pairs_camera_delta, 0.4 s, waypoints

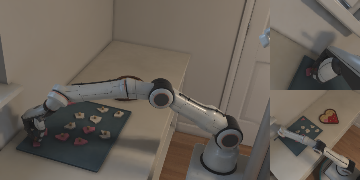R -456 219 1449, -7 86 50, -91 -26 32, 0, tips 22 51 176, 23 82 178, 9 62 99, -14 57 88, -30 56 79. Base. Camera 1775, 7 -86 -50

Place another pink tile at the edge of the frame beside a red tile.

position x=+3 y=-32 z=-18 thumb thumb_x=+0 thumb_y=+3 thumb_z=-1 index index_x=+0 index_y=-3 index_z=-1 middle middle_x=+0 middle_y=+0 middle_z=-4 ring ring_x=-1 ring_y=+2 ring_z=-3 little little_x=+0 little_y=+1 little_z=-3 | base forward=+0 left=+0 turn_left=+0.0
